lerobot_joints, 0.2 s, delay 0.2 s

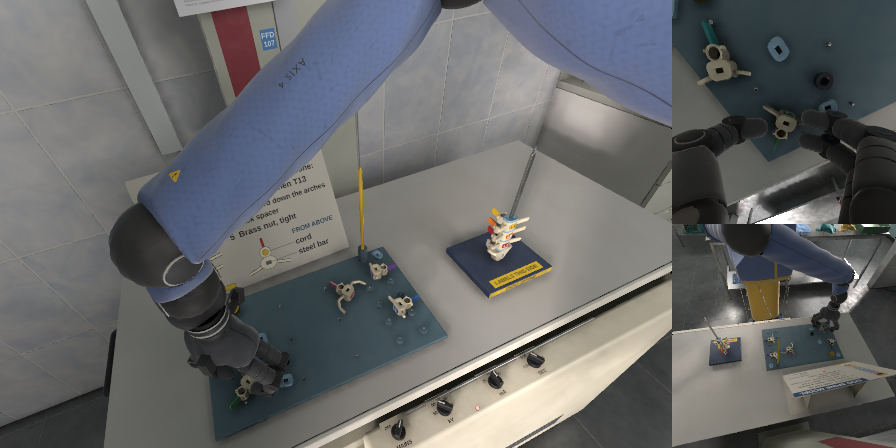R joints 111 -8 -115 102 -59 15 -32, 583 260 39, 0 0 -100, -62 -78 1, 38, tips 0 -31 159, 15 30 160, -15 29 160. Torso joints 653. Base. Camera 264 183 616, 69 -27 -67, -44 -89 -9
{"j1.pos": 110.8, "j2.pos": -8.3, "j3.pos": -114.8, "j4.pos": 101.7, "j5.pos": -59.1, "j6.pos": 14.8, "j7.pos": -32.2, "grip.pos": 25, "thumb_x.pos": 0.0, "thumb_y.pos": -30.9, "thumb_z.pos": 158.8, "index_x.pos": 15.2, "index_y.pos": 29.5, "index_z.pos": 160.1, "middle_x.pos": -15.2, "middle_y.pos": 29.3, "middle_z.pos": 160.2, "t1.pos": 653.5, "forward.pos": 0.0, "left.pos": 0.0, "turn_left.pos": 0.0}

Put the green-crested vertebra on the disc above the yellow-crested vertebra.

{"j1.pos": 109.0, "j2.pos": -8.6, "j3.pos": -115.9, "j4.pos": 101.4, "j5.pos": -58.7, "j6.pos": 12.9, "j7.pos": -31.5, "grip.pos": 25, "thumb_x.pos": 0.0, "thumb_y.pos": -31.3, "thumb_z.pos": 159.3, "index_x.pos": 15.2, "index_y.pos": 29.7, "index_z.pos": 160.0, "middle_x.pos": -15.2, "middle_y.pos": 29.4, "middle_z.pos": 160.1, "t1.pos": 653.5, "forward.pos": 0.0, "left.pos": -0.1, "turn_left.pos": 0.0}
